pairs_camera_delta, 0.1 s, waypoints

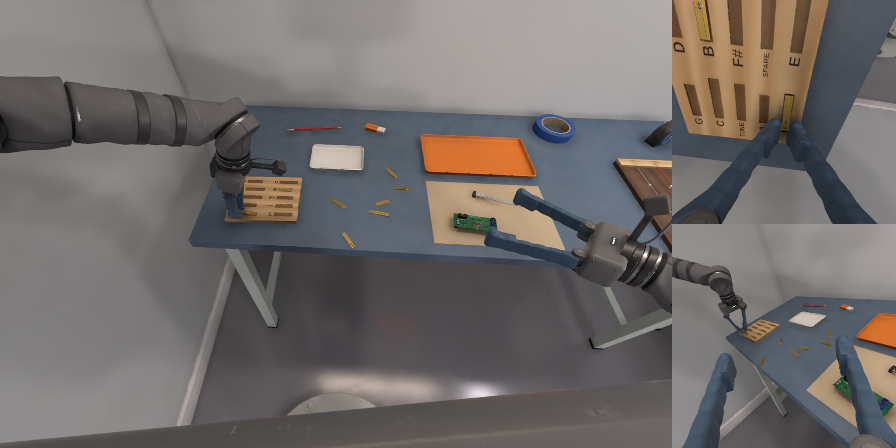R 300 -13 539, -75 -40 52, 66 -52 55, 124. L -242 -36 752, -22 56 80, -8 81 -59, 8. Camera 617, 0 -59 -81

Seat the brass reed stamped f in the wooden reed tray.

R: position x=+0 y=+0 z=+0 | L: position x=+0 y=+0 z=+0 rotation rx=+0.0 ry=-0.2 rz=-0.3 grip=+6
